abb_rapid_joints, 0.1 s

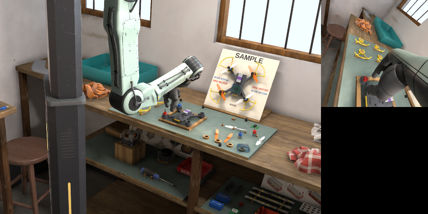R joints -27 -2 109 38 -92 -67, 359 291 89, 0 5 -100, -18 98 5, 13, tips 19 33 149, 21 79 150, 8 52 83, -14 51 73. Torso joints 766. Base. Camera -202 -1378 838, 27 88 -40, 96 -27 6
MoveAbsJ [-26.9,-2.3,108.7,37.7,-92.1,-67.1], vmax, fine, tool0;
g_MoveTo 13.1;
Set_thumb [19.1,33.2,148.6];
Set_index [20.5,78.8,150.4];
Set_middle [8.5,52.0,82.5];
Set_ring [-13.6,50.8,72.9];
Set_torso [765.8];
Set_base [0.0,0.0,0.0];

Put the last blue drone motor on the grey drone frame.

MoveAbsJ [-20.2,1.2,105.1,39.1,-96.2,-72.2], vmax, fine, tool0;
Set_thumb [19.2,33.5,148.6];
Set_index [20.7,79.3,150.4];
Set_middle [8.0,52.1,85.0];
Set_ring [-13.6,49.2,78.5];
